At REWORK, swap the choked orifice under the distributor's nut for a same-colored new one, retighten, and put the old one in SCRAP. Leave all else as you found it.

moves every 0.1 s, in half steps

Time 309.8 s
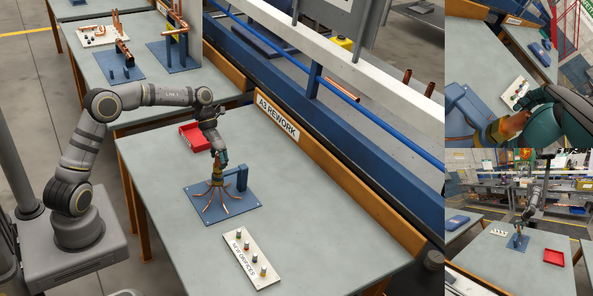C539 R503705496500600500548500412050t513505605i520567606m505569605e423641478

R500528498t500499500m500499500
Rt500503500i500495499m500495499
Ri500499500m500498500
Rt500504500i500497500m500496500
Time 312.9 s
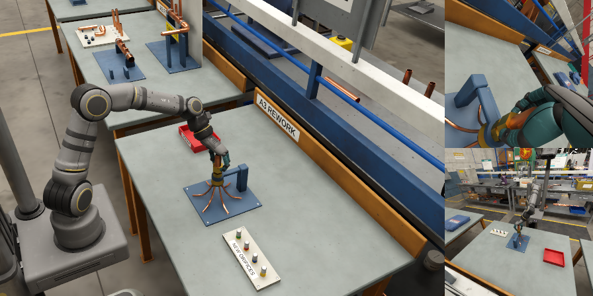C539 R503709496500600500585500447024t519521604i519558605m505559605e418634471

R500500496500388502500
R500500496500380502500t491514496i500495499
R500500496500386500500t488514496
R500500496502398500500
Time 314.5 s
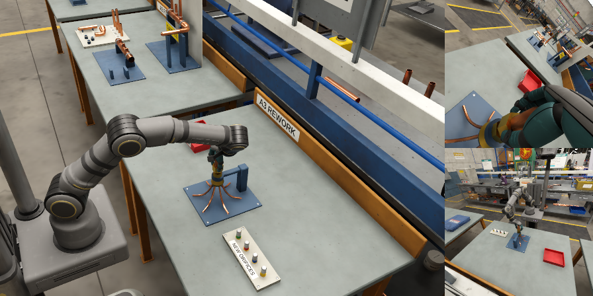C539 R503709495500600500452501588025t514521605i521557605m506560605e446641445

R506500502502368500500
R506500504500370500500t494513496m499493498
R504500504500398500500t497506499i499499500m500497499
R502500506500436502500t500499500i500499500m500499500
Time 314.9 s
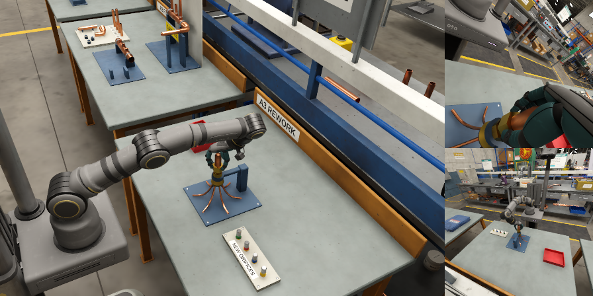C539 R503709495501600500407500536026t515521605i521558605m506561605e458659455

R502498504500474502500t500498500i500501500m500501500
R500498504500498502500t499498500m500501500
R500498502500538500500t499498500i500502500m500502500
R500498500500584500500t499496500i500503500m500504500
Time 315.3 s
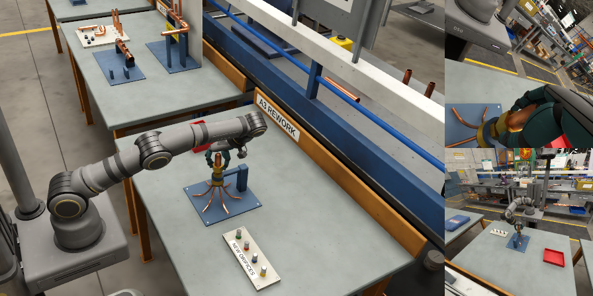C539 R504708496500600500408500540032t515517605i522561605m506563605e459662456

R500498498500620500500t498492500i499508500m500506500
R500498498500636500500i498508500m500504500
R500498498500640500500t498496500i498505500e411390456
R500498498500640500500i499501500
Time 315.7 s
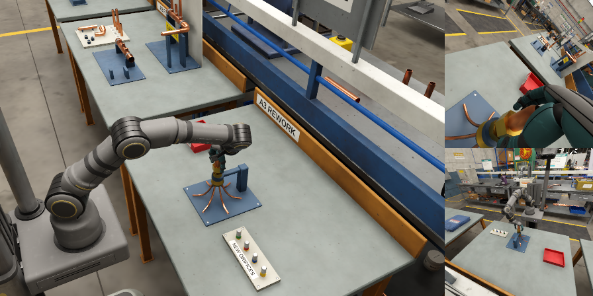C539 R503708496500600499465501593045t513511605i520569605m506567606e448643445

R500498498502640500500
R500500498500640500500i500499500
R500502498500634500500
R500502498500626500500
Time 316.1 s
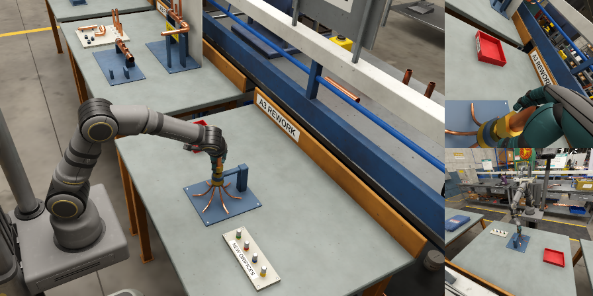C539 R503709496499600499545501589044t513511605i520568605m506567606e430630444

R500500498500614498500
R502498500500602498500
R502498502500590498500
R502498502500584500500
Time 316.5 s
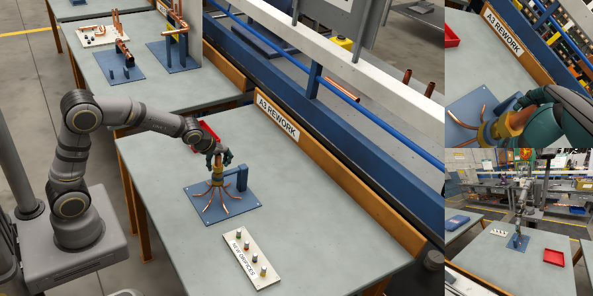C539 R503709496499600500588501548044t513511605i520568605m506567606e420626449

R502500502500586500500
R502498500500590500500
R504498500498598498500
R504498498498612498500e496526578
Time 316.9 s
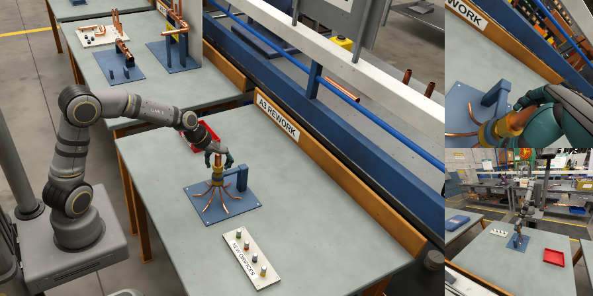C539 R503708496499600501600501495044t513511605i520568605m506567606e417627456

R504498498498626498500
R502498500498636498500
R502500500498640498500
R500502500498640500500
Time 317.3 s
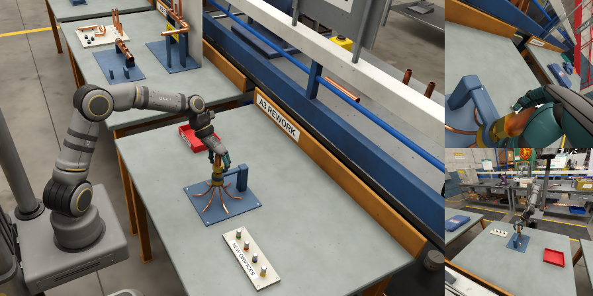C539 R504708496500600500566500425044t513511605i520568605m506567606e419635472

R500502500498640500500t500503500i500497500m499497500
R500502500500640502500t500505500i500495500m499494500
R500502500500632502500t500505500i500495500
R500502500500590502500t500505500i500495500m500495500
